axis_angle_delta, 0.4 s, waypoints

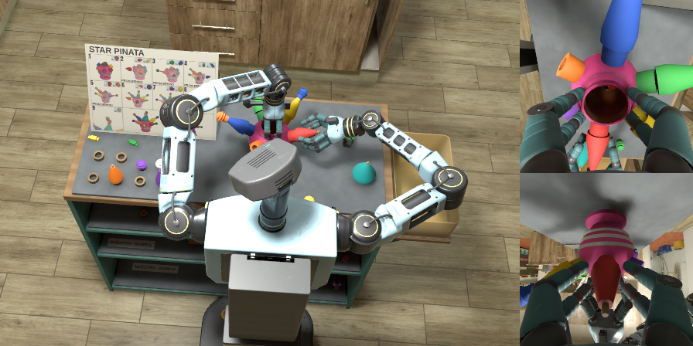R 477 -99 1014, 9 88 -46, -100 10 0, 45, tips 19 -31 130, 19 30 130, -19 30 130, -19 -31 131. L 488 7 1032, 0 0 -100, 100 8 0, 54, tips 19 35 130, 19 -35 131, -19 -36 131, -19 35 131. Base. Camera -635 45 2566, 53 -1 -85, 5 -100 4

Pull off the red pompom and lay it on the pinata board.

right position: -0.3 -8.5 4.4; rotation: 0.64 -0.70 -0.33 2.5; gripper: 4.7; thumb: 0.0 -0.1 0.1; index: 0.0 0.1 0.1; middle: 0.0 0.1 0.1; ring: 0.0 -0.1 0.1
left position: 0.0 0.0 -0.7; rotation: 0.75 0.19 0.63 0.4; gripper: 3.9; thumb: 0.0 -1.3 -0.2; index: 0.0 1.8 -0.3; middle: 0.0 2.1 -0.4; ring: 0.0 -2.1 -0.4
base: 0.0 0.0 0.0
